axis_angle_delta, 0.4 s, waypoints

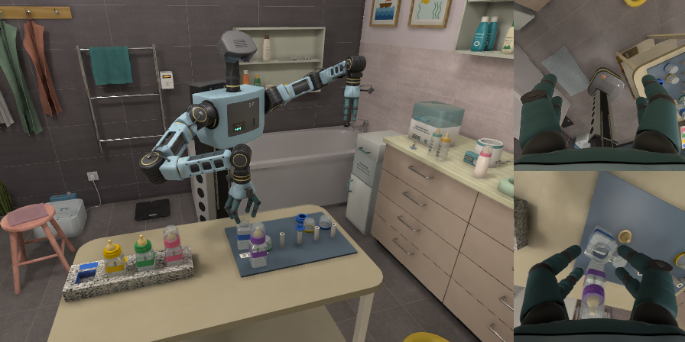R 411 -307 143, 0 0 -100, 17 99 0, 48, tips 19 -32 131, 19 32 131, -19 32 131, -19 -33 131. L 426 363 370, 0 0 -100, 52 -86 0, 112, tips 19 66 131, 19 -66 131, -19 -66 131, -19 66 131. Base. Camera 1104 -968 757, -62 66 -42, 73 69 0

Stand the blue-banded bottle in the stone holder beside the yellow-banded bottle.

right position: 0.1 0.1 0.0; gripper: 4.9; thumb: 0.0 0.0 0.0; index: 0.0 0.0 0.0; middle: 0.0 0.1 0.0; ring: 0.0 0.0 0.0
left position: 0.2 0.2 -0.1; rotation: -0.42 0.90 -0.14 0.1
base: 0.0 0.0 0.0
